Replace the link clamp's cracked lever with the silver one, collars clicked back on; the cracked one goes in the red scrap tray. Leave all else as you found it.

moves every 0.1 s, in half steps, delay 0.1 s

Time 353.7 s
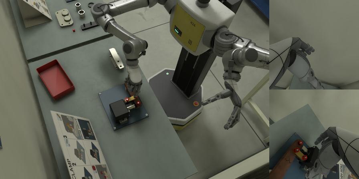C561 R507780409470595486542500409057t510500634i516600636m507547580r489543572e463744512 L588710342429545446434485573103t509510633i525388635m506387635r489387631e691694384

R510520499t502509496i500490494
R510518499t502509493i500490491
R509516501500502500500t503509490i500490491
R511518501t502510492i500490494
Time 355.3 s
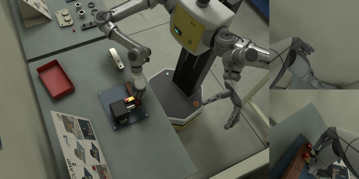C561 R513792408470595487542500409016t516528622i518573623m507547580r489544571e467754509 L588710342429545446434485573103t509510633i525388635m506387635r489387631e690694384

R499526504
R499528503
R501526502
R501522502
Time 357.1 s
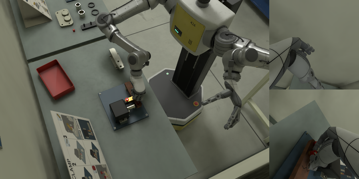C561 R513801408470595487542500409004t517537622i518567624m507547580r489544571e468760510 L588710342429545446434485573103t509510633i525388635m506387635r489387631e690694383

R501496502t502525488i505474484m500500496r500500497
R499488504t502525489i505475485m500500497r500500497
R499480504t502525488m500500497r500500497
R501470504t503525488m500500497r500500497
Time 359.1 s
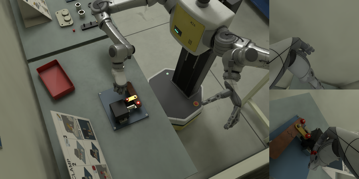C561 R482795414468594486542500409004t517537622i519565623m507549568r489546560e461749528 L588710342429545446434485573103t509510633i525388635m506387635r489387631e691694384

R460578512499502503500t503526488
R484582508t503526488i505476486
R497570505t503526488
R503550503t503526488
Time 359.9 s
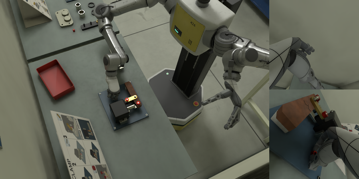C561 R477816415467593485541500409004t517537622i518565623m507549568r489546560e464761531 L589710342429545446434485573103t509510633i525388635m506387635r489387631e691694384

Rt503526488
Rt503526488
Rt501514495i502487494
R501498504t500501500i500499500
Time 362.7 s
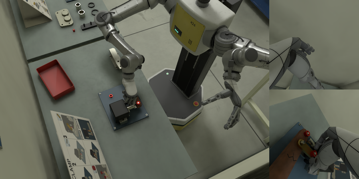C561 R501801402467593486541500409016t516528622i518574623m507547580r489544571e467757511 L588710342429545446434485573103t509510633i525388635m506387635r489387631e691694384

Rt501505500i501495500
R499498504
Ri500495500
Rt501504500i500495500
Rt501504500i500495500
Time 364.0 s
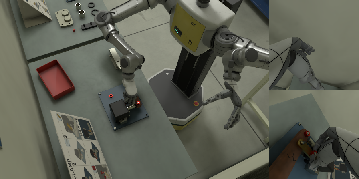C561 R501801402467593486541500409003t518537622i520566623m507547576r489544568e467757511 L588710342429545446434485573103t509510633i525388635m506387635r489387631e691694384

R499464503t503524488m500500497r500500497
R501464504t503524488m500500497r500501497
R503468503t503524488m500500497r500501497
R501478502t503524489m500500497r500501497
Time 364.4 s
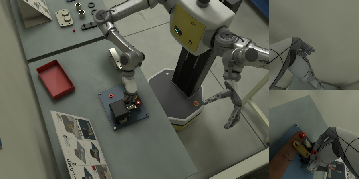C561 R501793402467593485541500409003t518537622i520565623m507547571r489545563e466753510 L589710342429545446434485573103t509510633i525388635m506387635r489387631e691694384

Rt503524489m500501497
Rt503524489i504475486r500501498
Rt503524489
R499498504t503525489m500501499r500502499
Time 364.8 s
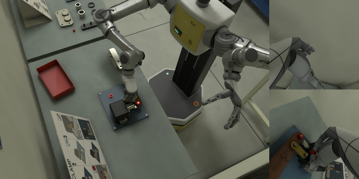C561 R501792402467593485541500409003t517537622i519565623m507548568r489546561e466752510 L588710342429545446434485573103t509510633i525388635m506387635r489387631e691694384

R491498518t503525488
R481498532t503525488
R466500554t503525488
R455506568t503525488
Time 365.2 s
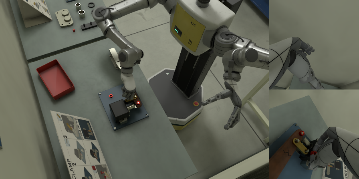C561 R498792406467593485541500409004t517537622i518565624m507549568r489547560e465752513 L589710342429545446434484573103t509510633i525388635m506387635r489387631e691694384

R452526571t503525488
R458550563t503525488i505476486e493514574
R474572541t503525488
R487580519t503525488
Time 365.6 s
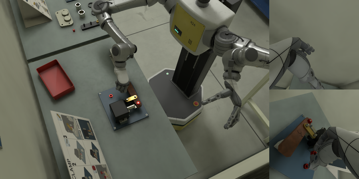C561 R489800420467593485541500409004t517537622i519565624m507549568r489547560e462753530 L588710342429545446434485574103t509510633i525388635m506387635r489387631e691694384

R498572507t503525488
R501554502t503525488
R503536501t503525488
R501524504t503525488
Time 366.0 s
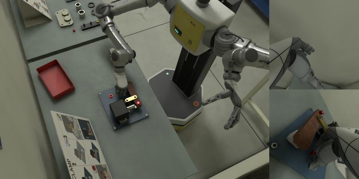C561 R488814420467593486541500409004t517537622i519565624m507549568r489547560e464762533 L589710342429545446434484573103t509510633i525388635m506387635r489387631e691694384

R501510504t503525488
Rt503525488
Rt503525488
Rt503525488
Rt502519492i503481490
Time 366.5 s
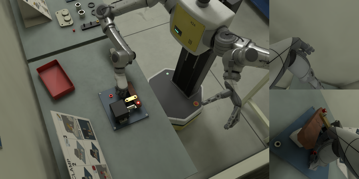C561 R488816421467593485541500409004t517537622i519565624m507549568r489547560e465764533 L589710342429545446434485573103t509510633i525388635m506387635r489387631e691694384

Rt501507498i501493498
Rt500499500i497501500
hold
R499500503t500500499i498502500
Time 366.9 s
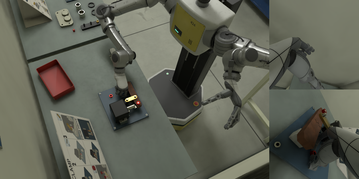C561 R488815421467593485541500409005t517536622i522565623m507549568r489547560e465764533 L589710342429545446434485573103t509510633i525388635m506387635r489387631e691694384

Rt500500499i499502500
Rt500498500i499504501
Rt499494500i498507500m500499504r500498503
R501496502t499497500i498504500m500499506r500498505
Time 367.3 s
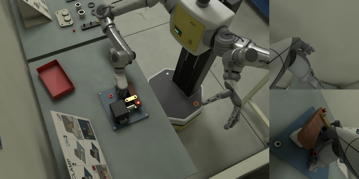C561 R488816421467593485541500409008t517534622i519567623m507549568r489547560e465764533 L588710342429545446434485573103t509510633i525388635m506387635r489387631e691694384

R501482502t499496500i497507500m500500506r500498506
R501460502t499497500i499503500m500500506r500499506
R501432502i500501500m500499506r500499505
R503414501m500499505r500499504
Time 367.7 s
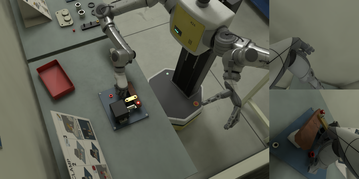C561 R488812421467593485541500409016t516529622i517575624m507548575r489544567e465762533 L588710342429545446434485573103t509510633i525388635m506387635r489387631e691694384

R519412487499510498500
R537426473501522497500
R552452459501532497500m500500501r500500501
R559474455499536498500
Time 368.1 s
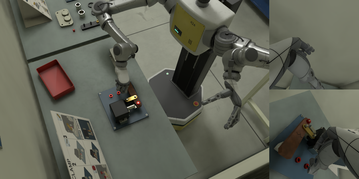C561 R492796418467594488534500406017t516527622i518574623m507547580r489543571e463754527 L588710342429545446434485573103t509510633i525388635m506387635r489387631e691694384

R562490453500536500500
R563496455500536500500
R562498453499536498500e544514399
R560500454499536498500
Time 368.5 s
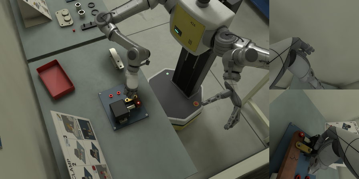C561 R504792408466594497509500400017t516527622i518574623m507547580r489543571e469758507 L589710342429545446434485573103t509510633i525388635m506387635r489387631e690694384

R557510457500534500500
R551522464500530500500
R533532478500518500500
R513540494
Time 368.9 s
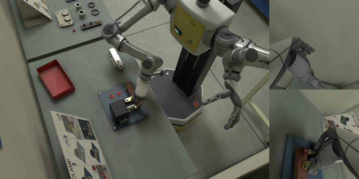C561 R516795399468595505485500401017t516527622i518574623m507547580r489543571e479762489 L589710342429545446434485573103t509510633i525388635m506387635r489387631e690694383

R501538502
R499528504498500501500
R501514504
R501504502
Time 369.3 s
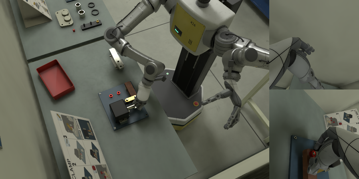C561 R517802398468595506482500402017t516527622i518574623m507547580r489543571e482766489 L588710342429545446434485573103t509510633i525388635m506387635r489387631e690694383

hold
hold
Rt500501500i500499500
Rt501505500i501495500
hold
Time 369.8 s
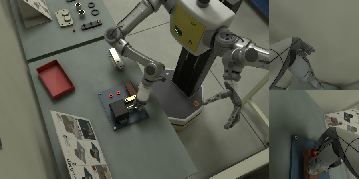C561 R517803398468595506482500402016t516528622i518574623m507547580r489543571e482767489 L589710342429545446434485573103t509510633i525388635m506387635r489387631e690694383

Rt501505500
Rt501504500i500500499
Rt501504500
Rt501504500
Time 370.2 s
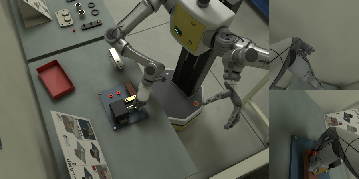C561 R517803398468595506482500402010t517534622i518573624m507547580r489543571e482767489 L589710342429545446434485573103t509510633i525388635m506387635r489387631e690694383

Rt501504500
Rt500499500
Rt500508497i501491497m500500498r500500499
Rt502518493i503481492m500500496r500500497
Rt503525489i505476488
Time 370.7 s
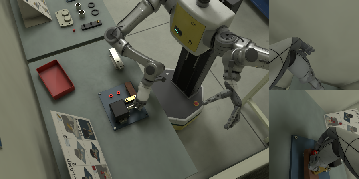C561 R517803398468595506482500402004t518537621i518569622m507547579r489544571e482767489 L588710342429545446434485573103t509510633i525388635m506387635r489387631e690694383

Rt502523490i503481491m500500497r500500497
Rt503525489i503479490m500500497r500500497
Rt503525489m500500497r500500497
R501492502t503525489m500500497r500500497
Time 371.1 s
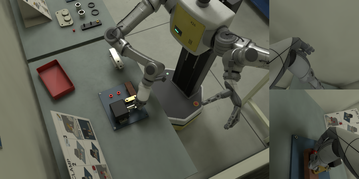C561 R517803398468594506482500402002t518538622i518567622m507547575r489544567e482767489 L589710342429545446434485573103t509510633i525388635m506387635r489387631e690694383

R501484502t503525488i504479489m500500497r500501497
R500470500t503525488m500500497r500501497
R501458502t503525488m500500497r500501497e492472490
R503454501t503525488m500501497
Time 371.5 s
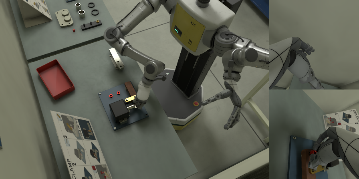C561 R517799398468595506482500402002t518539622i521567623m507547571r489545563e482766488 L588710342429545446434485573103t509510633i525388635m506387635r489387631e690694383

R501458504t502520491i501483491r500501498
R499472503t501514494i499488494m500501498r500501498
Rt501510496i498491496m500501498
Rr500501499
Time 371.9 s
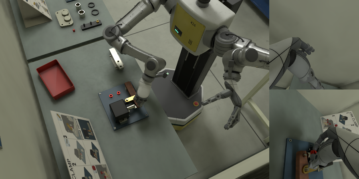C561 R517793398468595506482500402002t518539622i519568622m507548568r489546560e481761487 L589710342429545446434485573103t509510633i525388635m506387635r489387631e690694383

hold
R499498504
R484498510500494500500
R461498515500486500500
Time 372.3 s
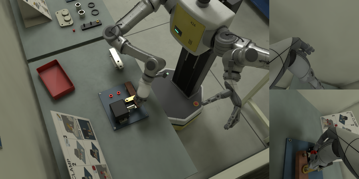C561 R516792399468594505483500401003t518539622i518568622m507549567r489546559e480761488 L589710342429545446434484573103t509510633i525388635m506387635r489387631e690694383

R434498524500476500500t502512495i502490496m500500501r500500501
R414498531501468502500t502512495
R402498535499464503500t502515494i502487494
R398498537498464501500t502517493i502485493
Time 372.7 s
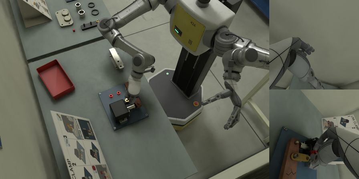C561 R502792403466594500501501400003t518539622i519568622m507549567r489546560e472759499 L588710342429545446434485574103t509510633i525388635m506387635r489387631e690694383

R395498538498462501500t502520491i503483491e458462599
R394502536499462503500t503522490i504480490
R398514535499464503500t503524488i504478488
R407534531500468500500t503524488
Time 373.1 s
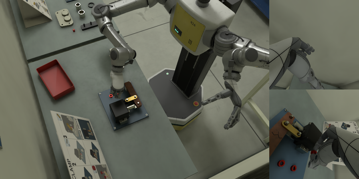C561 R481793409466593490528500404003t518539622i519568622m507549568r489546560e463752519 L588710342429545446434485573103t509510633i525388635m506387635r489387631e691694384

R436562522500476500500t504526487i503476487
R467584513t504526488
R489584506500496500500t504526488
R497564503t504526487
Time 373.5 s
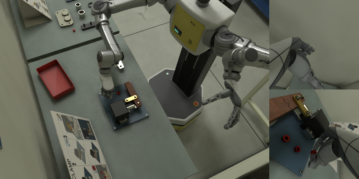C561 R469809412467593486541501409002t518540622i518568623m507549568r489546560e463755528 L588710342429545446434485573103t509510633i525388635m506387635r489387631e691694384

R501544504t504526487
R503528503t503521490i504481490r500500499
R501514504t503516493i503486493m500500499r500501499
Rt502512495i501489495
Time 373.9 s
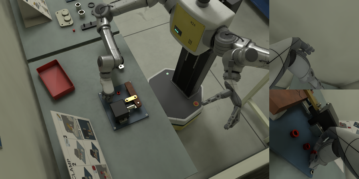C561 R469816412467593486541501409002t518540622i520568623m507549568r489547560e464759528 L589710342429545446434485573103t509510633i525388635m506387635r489387631e691694384

Rt502513495i500488495
Rt503516493i502485493
Rt502510496i502490496
R501498502t501503499i501497499
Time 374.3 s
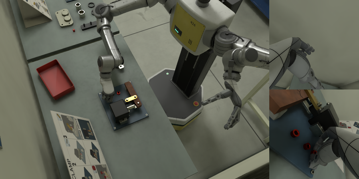C561 R469816412467593486541500409003t518540622i518568623m507549567r489547559e464759529 L589710342429545446434485573103t509510633i525388635m506387635r489387631e691694384

Rt500499500i499500500
Ri500501500
Rt500499500i500501500
Ri500501500
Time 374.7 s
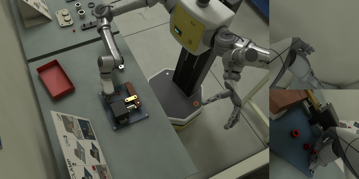C561 R469816412467593486541501409005t518538622i518570623m507549567r489547559e464759528 L588710342429545446434485573103t509510633i525388635m506387635r489387631e691694384

Rt499497500i499503500
Rt499492500i499506500m500499504r500498503
R499494503t499494500i500502500m500499506r500498505
R501478502t499494500i500503500m500499507r500498506
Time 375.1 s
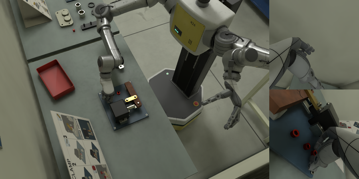C561 R469816412467593486541501409012t517533622i517574623m507548569r489546561e464759528 L588710342429545446434485573103t509510633i525388635m506387635r489387631e691694384

R501458502t499494500i499504500m500500506r500499506
R501430504m500500506r500499505
R507412502i500501501m500500505r500499505
R530410496t500499500
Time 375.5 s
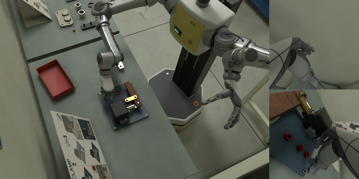C561 R469805412467593485541500409020t516526622i517578623m507547577r489544568e463755529 L588710342429545446434485573103t509510633i525388635m506387635r489387631e691694384

R559426488499500498500i500497500m500500502
R587454483
R600478479e509504451
R607494479501500497500
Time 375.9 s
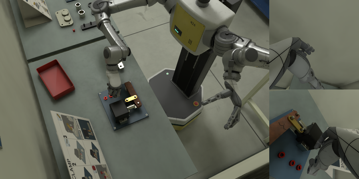C561 R482793410468593485541500409019t516526622i517575623m507547580r489544571e462749525 L589710342429545446434485573103t509510633i525388635m506387635r489387631e691694384

R605500479
R594514483
R576528487
R544538493
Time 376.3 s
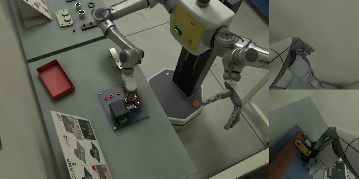C561 R504795405469594486541500409019t516526622i517575623m507547580r489544571e466755511 L589710342429545446434485573103t509510633i525388635m506387635r489387631e691694384

R517542501
R501534504
R499526504t500502500i500498500
R501516502t501505500i501495500
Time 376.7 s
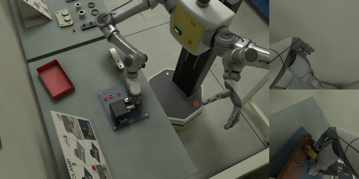C561 R507802405469594486541500409019t516526622i517575623m507547580r489544571e468760511 L588710342429545446434485573103t509510633i525388635m506387635r489387631e690694383

R501506502t501505500
Rt501505500i501495500
Rt501505500i500495500
Rt501505500i500495500
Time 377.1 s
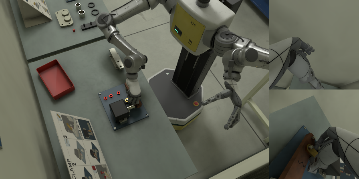C561 R507804404469594486541500409011t517532622i518569624m507547580r489544571e469761511 L589710342429545446434485573103t509510633i525388635m506387635r489387631e691694384

Rt500501500i499500500
Rt501510497i502491496m500500499r500500499
Rt502519492i504481490m500500496r500500497
Rt503526488i505475485
Rt502525489i504476486m500500497r500500497
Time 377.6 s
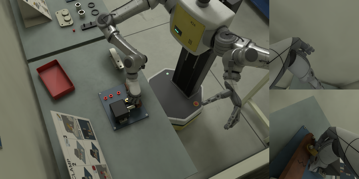C561 R506804404469594486541500409007t517535622i519567623m507547578r489544570e469761511 L588710342429545446434485573103t509510633i525388635m506387635r489387631e691694384

R503488503t503526489i504476486m500500497r500500497
R503480503t503525490m500500497r500500497
R503474503t502525490m500500497r500500497
R501474502t502525490m500500497r500501497
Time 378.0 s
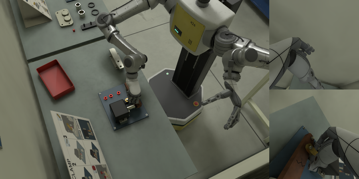C561 R506802404469594486541500409006t517535621i518566623m507547574r489544566e468760511 L588710342429545446434485573103t509510633i525388635m506387635r489387631e691694384

R501468502t502525490m500500497r500501497
R501466504t502525490m500500497r500501497
R501464504t502525490m500500497r500501498
R499468503t502525490m500501498
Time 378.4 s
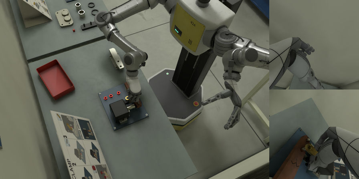C561 R507797404469594486541500409006t517535621i518567623m507548570r489545562e467757510 L589710342429545446434485573103t509510633i525388635m506387635r489387631e691694384

R499480503t502525490r500501499
Rt502525490m500501499
Rt502525490
Rt502525490
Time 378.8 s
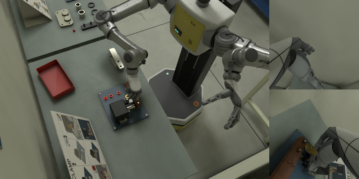C561 R507793404469594486541500409006t517535621i518567623m507549568r489546560e467754509 L588710342429545446434485573103t509510633i525388635m506387635r489387631e691694384

R497496505t502525490
R483496512t502525490
R463498523t502525490
R439498538t502525490
R417500547t502525490
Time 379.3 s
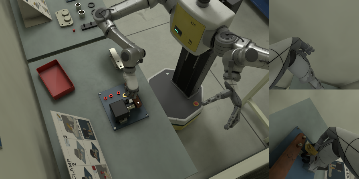C561 R501792407469594486541500409006t517535621i518567623m507549568r489546560e465753513 L589710342429545446434484573103t509510633i525388635m506387635r489387631e691694384

R410516552t502525490
R416536550t502525490
R442562534t502525490
R472582518t502525490e508540525
